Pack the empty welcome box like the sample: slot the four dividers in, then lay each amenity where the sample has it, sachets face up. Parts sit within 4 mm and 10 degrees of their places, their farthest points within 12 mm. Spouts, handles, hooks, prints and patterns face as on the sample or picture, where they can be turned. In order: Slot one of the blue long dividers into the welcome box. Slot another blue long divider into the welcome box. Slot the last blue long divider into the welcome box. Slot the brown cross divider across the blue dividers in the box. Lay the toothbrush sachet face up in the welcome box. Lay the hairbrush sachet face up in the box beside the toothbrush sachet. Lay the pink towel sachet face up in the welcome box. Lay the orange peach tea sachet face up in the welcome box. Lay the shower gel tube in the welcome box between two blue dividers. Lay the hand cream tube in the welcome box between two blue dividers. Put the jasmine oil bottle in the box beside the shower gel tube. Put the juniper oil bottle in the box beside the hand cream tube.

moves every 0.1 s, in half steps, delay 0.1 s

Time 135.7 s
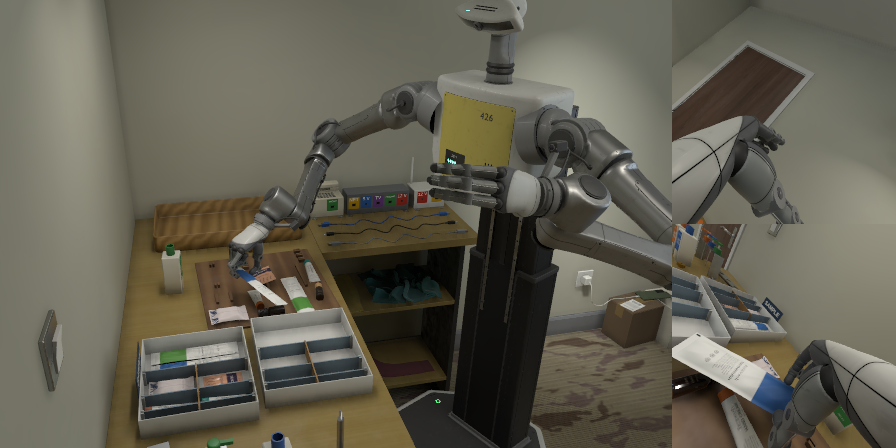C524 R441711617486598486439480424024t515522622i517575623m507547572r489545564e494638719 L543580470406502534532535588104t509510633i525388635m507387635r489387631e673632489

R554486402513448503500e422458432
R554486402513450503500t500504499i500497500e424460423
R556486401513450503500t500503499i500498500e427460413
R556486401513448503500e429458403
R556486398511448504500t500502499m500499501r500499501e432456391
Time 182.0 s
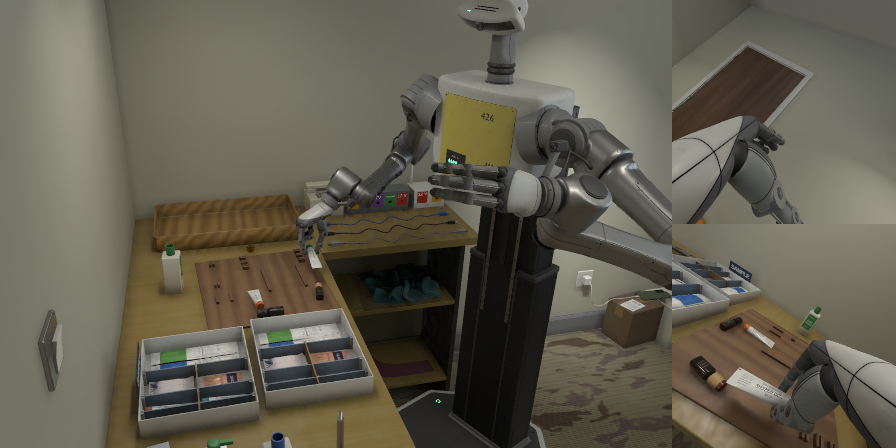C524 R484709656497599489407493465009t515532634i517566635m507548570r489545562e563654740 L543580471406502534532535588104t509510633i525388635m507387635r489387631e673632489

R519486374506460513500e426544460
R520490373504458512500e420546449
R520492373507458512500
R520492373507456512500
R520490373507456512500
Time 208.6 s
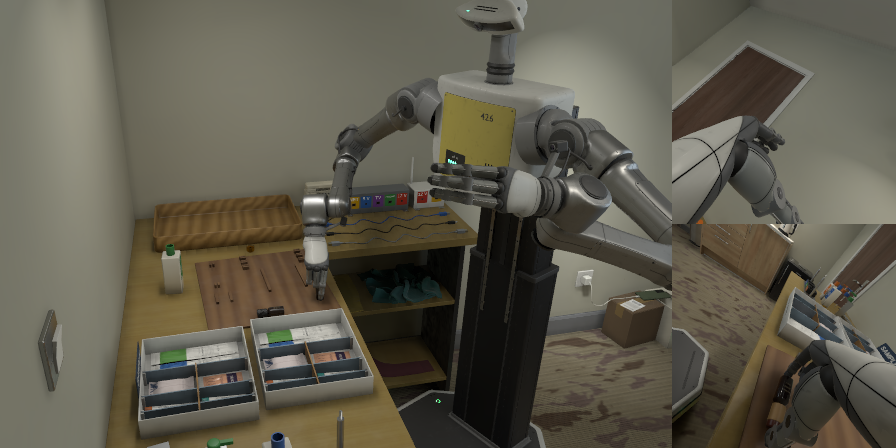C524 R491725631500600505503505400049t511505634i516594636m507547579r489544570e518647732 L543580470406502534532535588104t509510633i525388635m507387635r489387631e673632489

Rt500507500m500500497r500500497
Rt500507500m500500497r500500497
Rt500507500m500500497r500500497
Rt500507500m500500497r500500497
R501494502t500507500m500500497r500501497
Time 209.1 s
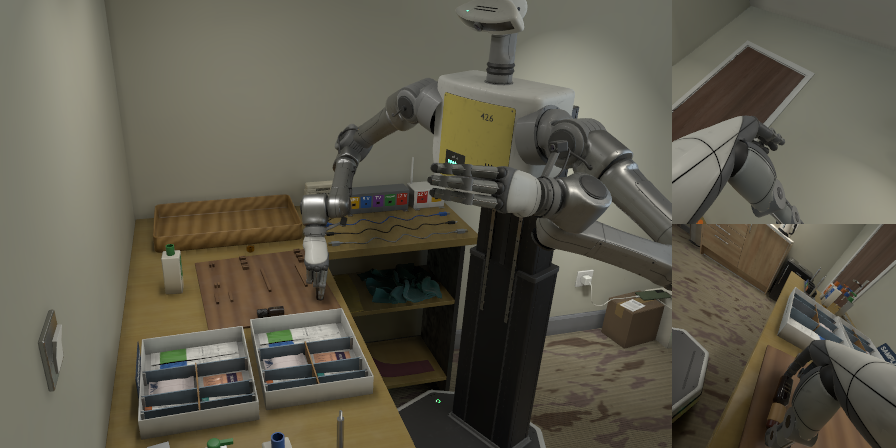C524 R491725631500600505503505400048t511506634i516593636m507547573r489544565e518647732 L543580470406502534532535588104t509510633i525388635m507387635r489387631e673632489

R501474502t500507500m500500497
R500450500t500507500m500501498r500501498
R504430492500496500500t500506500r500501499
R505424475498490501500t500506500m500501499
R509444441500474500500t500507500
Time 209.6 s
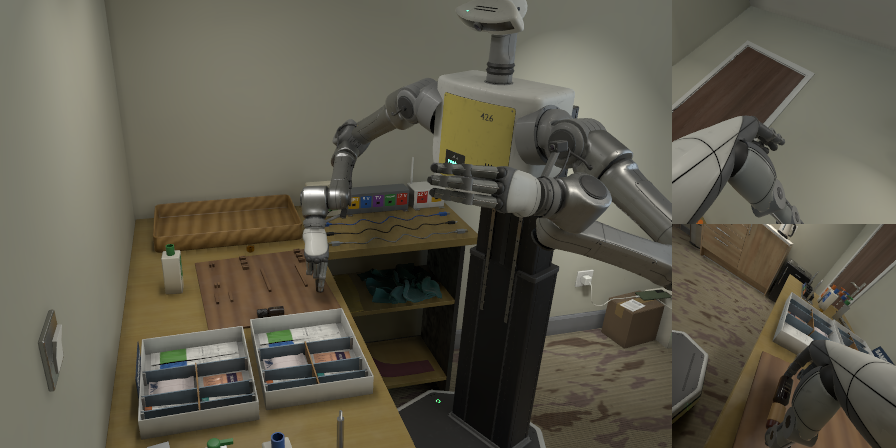C524 R492714630499600505505505400049t511506634i516593636m507548570r489545562e513642733 L543580471406502534532535588104t509510633i525388635m507387635r489387631e673632489

R514468409500460500500t500507500i501494500e421522422
R516486389499450498500t500507500e415538396
R519494387499448498500t500507500
R520498388499448498500t499506500
R520496391500446500500t499506500
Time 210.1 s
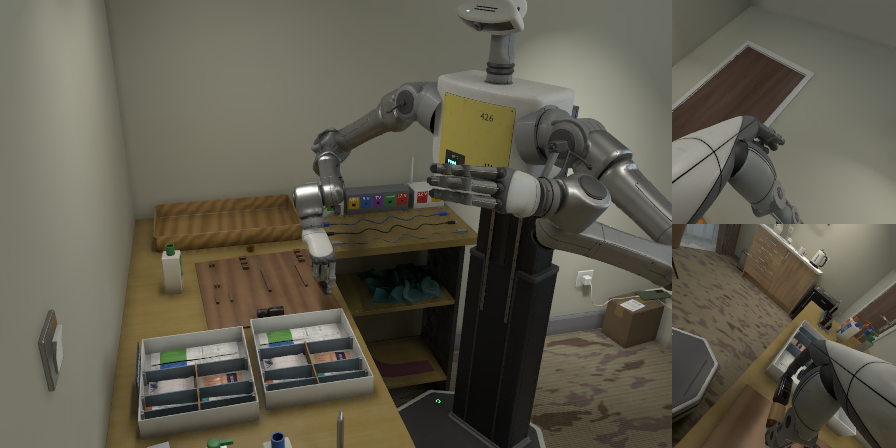C524 R495709606497600504541505409049t511506634i517594636m507549569r489545562e493649708 L542581470406502534532535588104t509510633i525388635m507387635r489387631e673632489

R519496394500446500500t499506500
R518496395499448498500t500506500
R516498396499448498500t500506500
R516496396498448501500t500507500
R518496398498448501500t500507500
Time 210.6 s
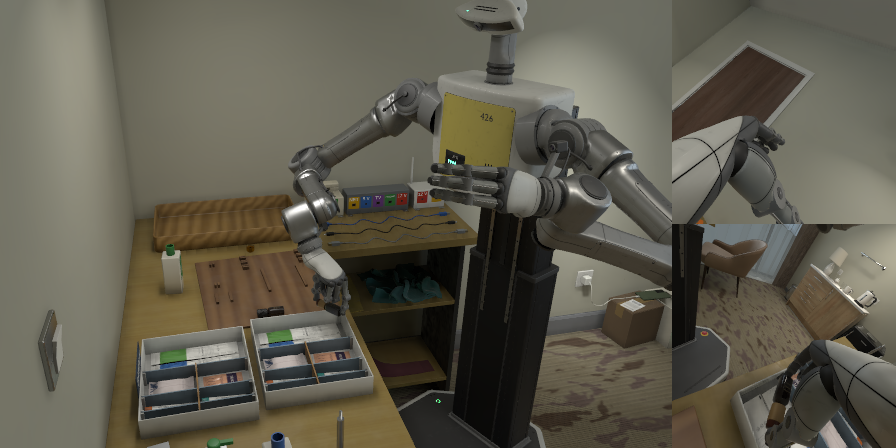C524 R499709578496600503578505438049t511506634i517593636m507549569r489545562e480651673 L543581470406502534532535588104t509510633i525388635m507387635r489387631e673632489

R518496398499448498500t500507500
R518496395499448498500t500506500
R518496395500448500500t500506500
R518496392498448501500
R518496390498450501500
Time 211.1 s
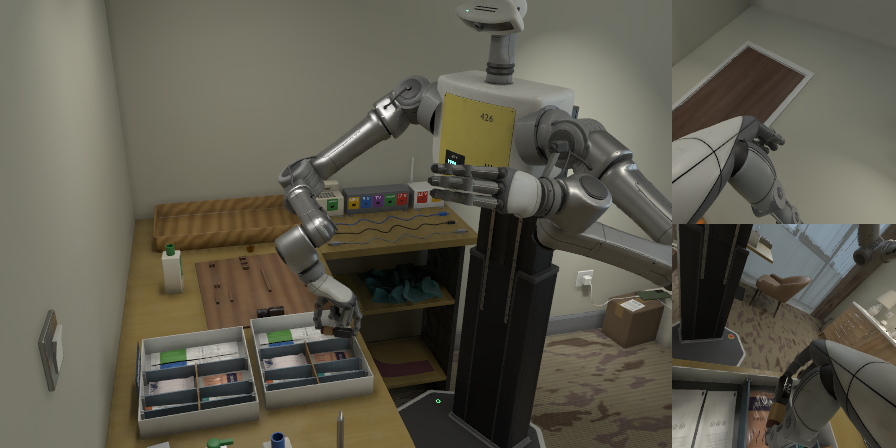C524 R504709550496600501598504481049t511506634i517594636m507549569r489545562e480647634 L543581470406502534532535588104t509510633i525388635m507387635r489387631e674632489

R517498391498452501500
R516502399498454501500
R511518434498470501500
R506532472500486503500
R500528500
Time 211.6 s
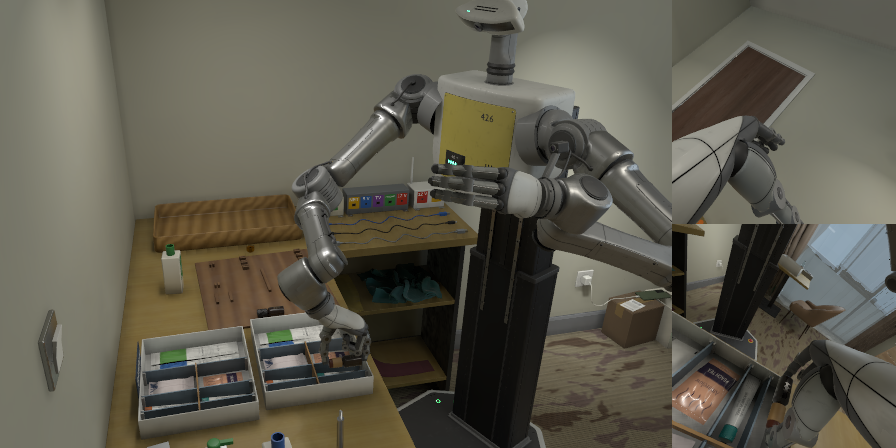C524 R508710527497600499599503516049t511506634i517594635m507549569r489545562e492640604 L543581470406501534532535588104t509510633i525388635m507387635r489387631e673632489

hold
R499500506
R500498503
R500502503
R498514504499502498500
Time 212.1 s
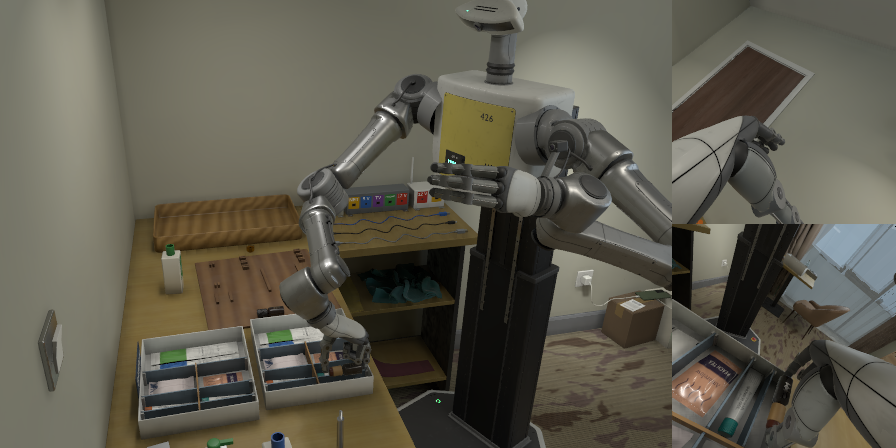C524 R507714526495600499598505517049t511506634i517594635m507549569r489545562e494641602 L543581470406502534532535588104t509510633i525388635m507387635r489387631e674632489

R498528507
R498536507
R499538506498502501500
R500536503
R501532502
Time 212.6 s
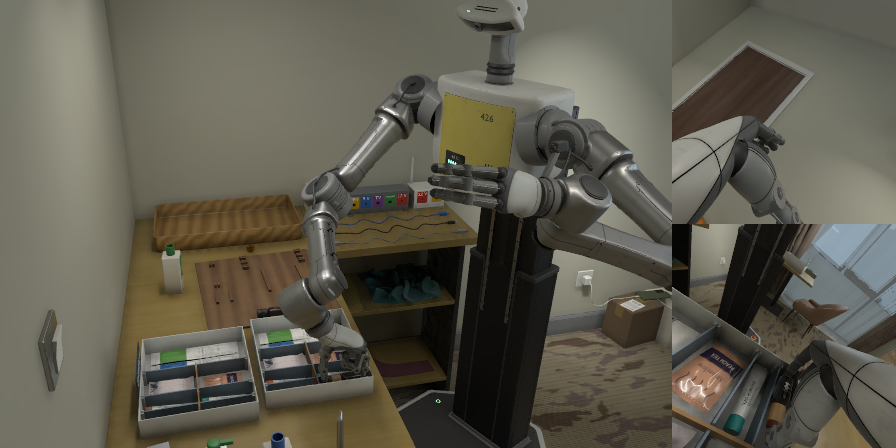C524 R507722527496600498599504516049t511506634i517594635m507549569r489545562e498644601 L543581470406502534532535588104t509510633i525388635m507387635r489387631e673632489

R501520502500500500500
R501506504
hold
hold
Rt501505500i500495500
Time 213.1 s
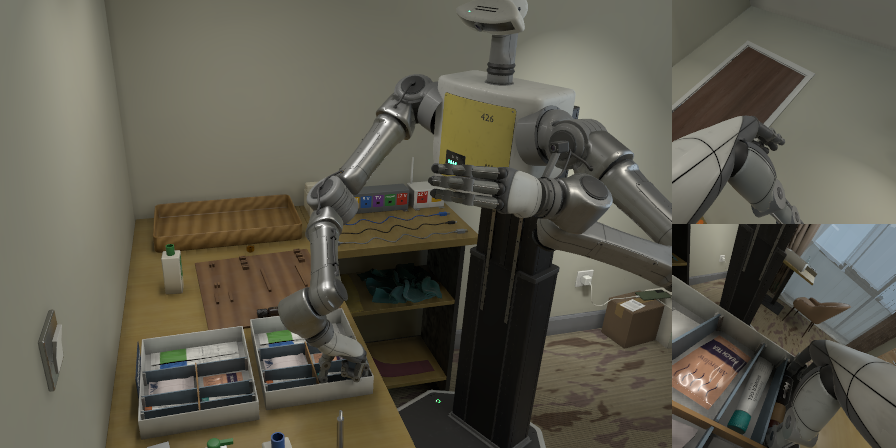C524 R507726527496600499599504516049t511506634i517594635m507548569r489545562e500645600 L543581470406502534532535588104t509510633i525388635m507387635r489387631e673632489

Rt500502500i500498500
Rt500499500i500501500
hold
Rt500499500i500501500
Rt500499500i500501500
Rt500499500i500501500
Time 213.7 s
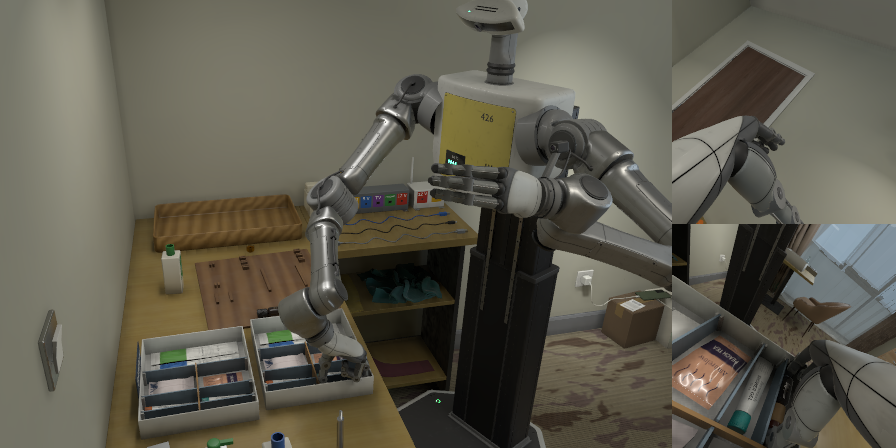C524 R507726527496600499599504516051t511504634i517595635m507548569r489545562e500645600 L543581470406502534532535588104t509510633i525388635m507387635r489387631e673632489

Rt500499500i500501500
Ri500502500m500499504r500499503
Rt500501500m500499506r500499506
Rm500500506r500499506
R501494504m500500505r500499504
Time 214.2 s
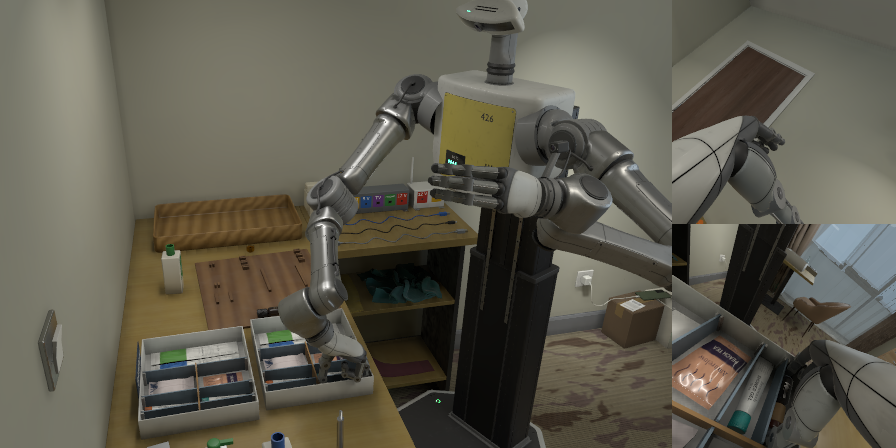C524 R507726527496600499599504516052t511504634i517597635m507547575r489544567e500645600 L543581470406502534532535588104t509510633i525388635m507387635r489387631e673632489

R501470504
R501444504500502500500m500499502
R493422513500512500500m500500502r500500502
R485418525500524500500t500499500m500500502
R476440540500538500500r500500502e441498576
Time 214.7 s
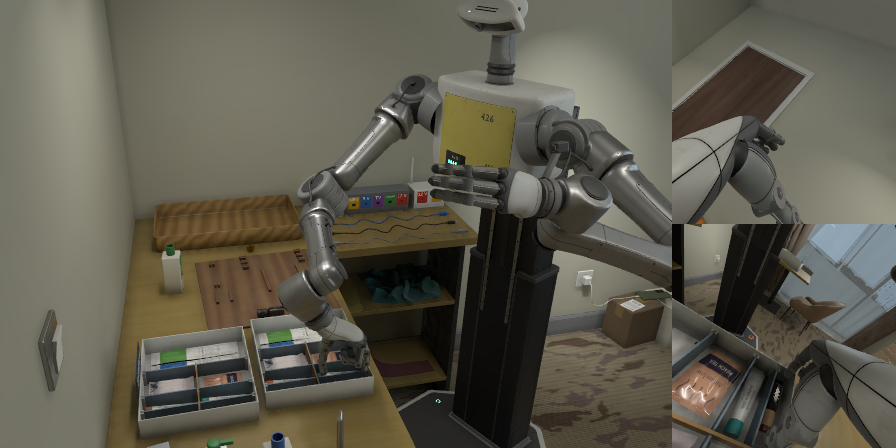C524 R506712529495600499600505508052t511504634i517597635m507547579r489544570e490643608 L543581470406501534532535588104t509510633i525388635m507387635r489387631e673632489

R472468548500550497500m500500501e450510587
R469490551500556497500
R469498551500556497500m500500501
R471500550499554498500
R472500548500554500500
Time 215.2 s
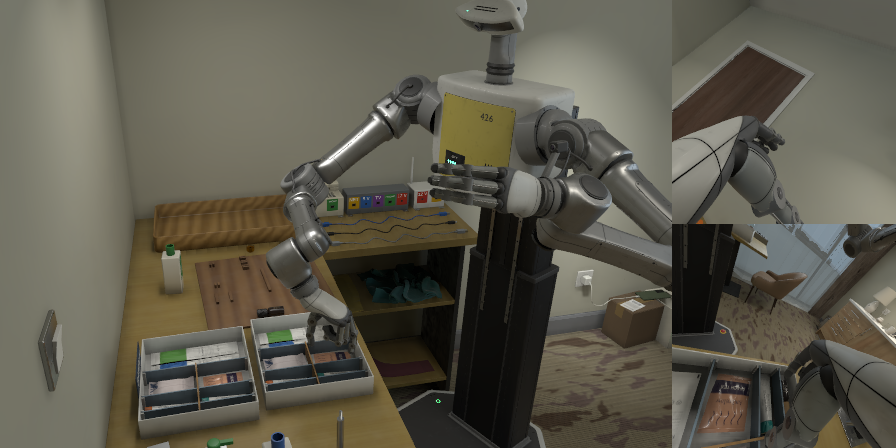C524 R498708541496600501592504462052t511504634i517597635m507547580r489544571e481647633 L543581470406502534532535588104t509510633i525388635m507387635r489387631e674632489

R472500548500556500500
R471498547500556500500
R471500547500554500500
R471498547500554500500
R471500550500554500500
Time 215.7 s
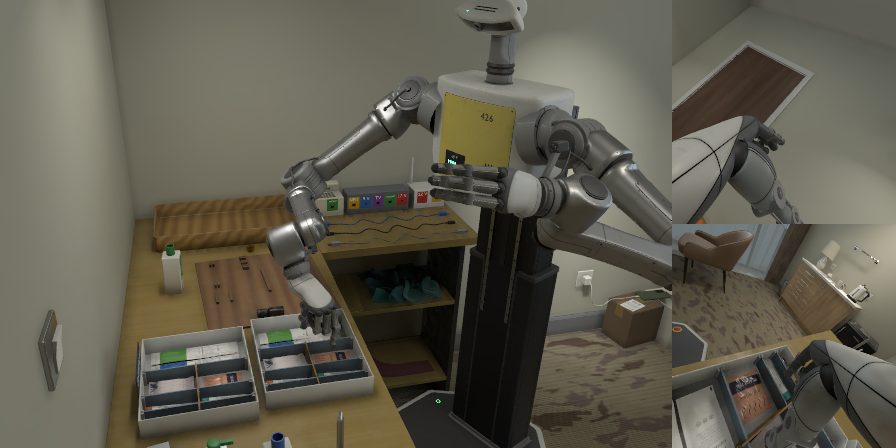C524 R491708552497600503563505423052t511504634i517597635m507547580r489544571e480653655 L543581470406502534532535588104t509510633i525388635m507387635r489387631e674632489

R469500551498556501500
R470500552498556501500
R470500552500554500500
R469500551500554500500
R469500551500554500500
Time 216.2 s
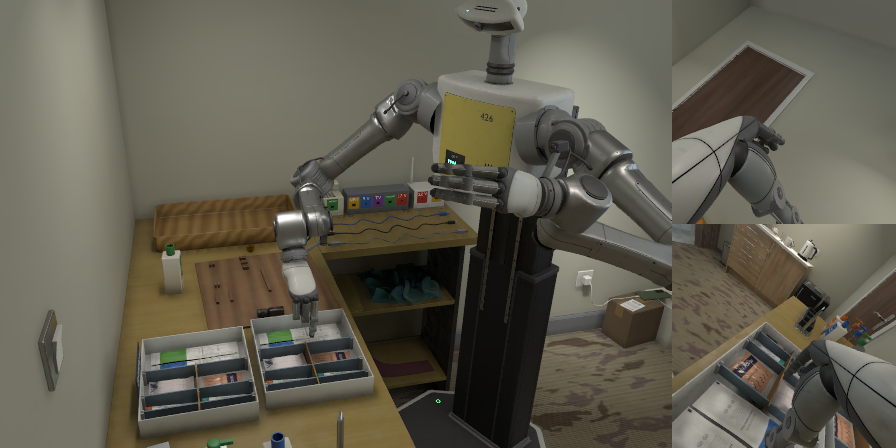C524 R483708565499600504519504402052t511504634i517597635m507547580r489544571e487659674 L543580470406502534532535588104t509510633i525388635m507387635r489387631e674632489

R469500551500556500500
R469500551500556500500
R471500550500554500500
R471500550501554502500
R471500550501556502500
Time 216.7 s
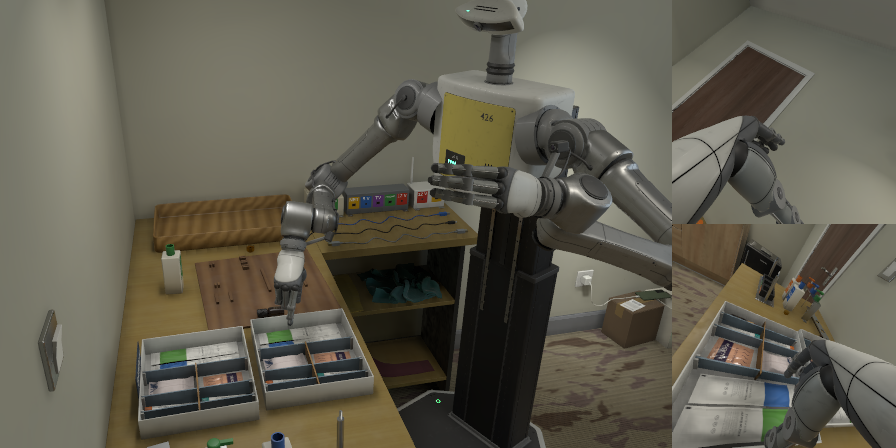C524 R475708577502600504471504404052t511504634i517597635m507547580r489544571e498666685 L543580470406502534532535588104t509510633i525388635m507387635r489387631e674632489

R471500547501556502500
R473502546501554502500
R473502546501554502500
R474500547501556502500
R472500548503556500500
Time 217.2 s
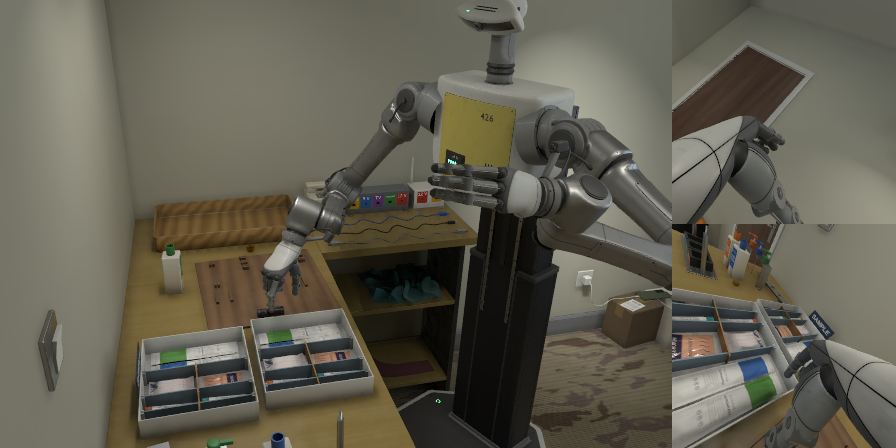C524 R467708589503600502429504430052t511504634i517597635m507547580r489544571e510674689 L543581470406502534532535588104t509510633i525388635m507387635r489387631e673632489

R472500548502554499500
R471502547502554499500
R469510548501554502500
R473520546503548500500
R484536531503532500500
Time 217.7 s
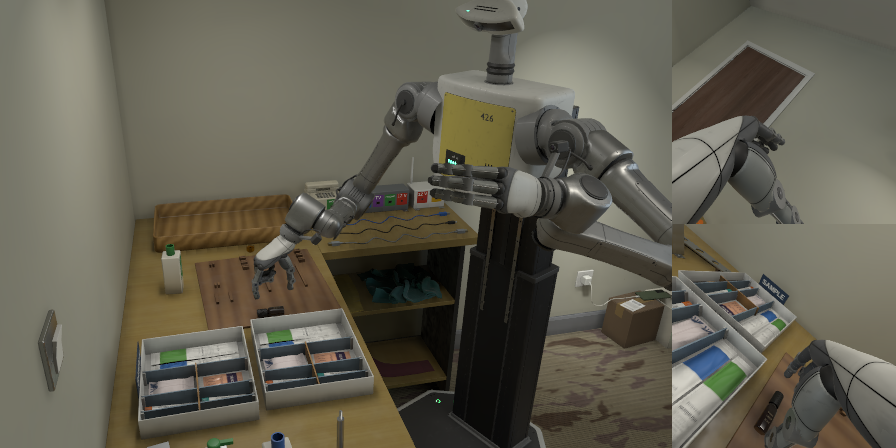C524 R459710601504600501405504470052t511504634i517597635m507547580r489544571e518680686 L543581470406502534532535588104t509510633i525388635m507387635r489387631e673632489

R493548513
R500538503
R503514500500500500500
hold
R501498502
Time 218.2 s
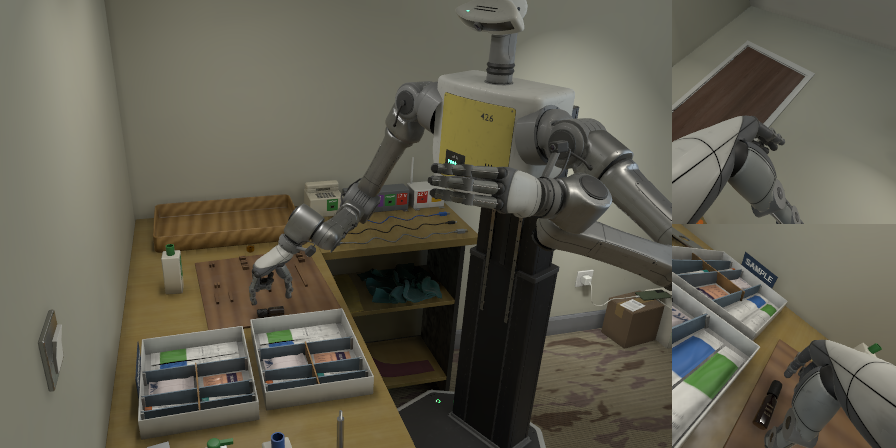C524 R459717602505600501403505476052t511504634i517597635m507547580r489544571e522681685 L543581470406502534532535588104t509510633i525388635m507387635r489387631e673632489

R498502501t500499500i500502500
R496516498500506500500t500498500i500503500
R495530497498512501500
R497538497500510503500
R500536500
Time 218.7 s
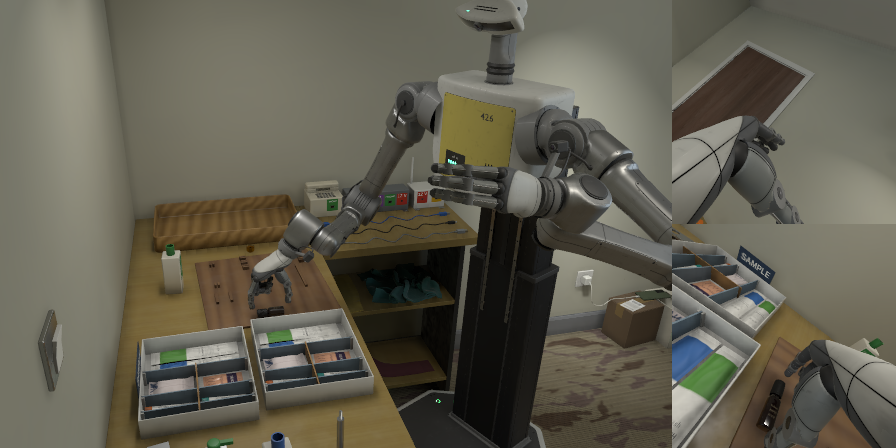C524 R458721602504600501402504481055t511502634i517600635m507547580r489544571e523682684 L543581470406502534532535588104t509510633i525388635m507387635r489387631e673632489

R501522502500502500500
R500508503
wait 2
Rt500502500i499498500
Rt501505500i500495500
hold
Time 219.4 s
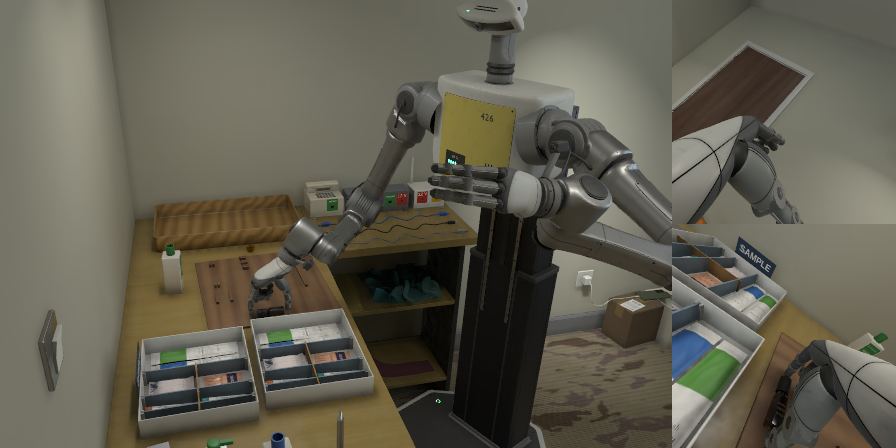C524 R458725601504600501402504483053t511504634i516598635m507547580r489544571e524683682 L543581470406502534532535588104t509510633i525388635m507387635r489387631e673632489

Rt501505500i500495500
Rt500502500i500498500
Rt500506500i500494500m500500498r500500499
Rt500508500i500493500m500500496r500500497
Rt500508500i500492500
Rt500508500m500500497r500500497
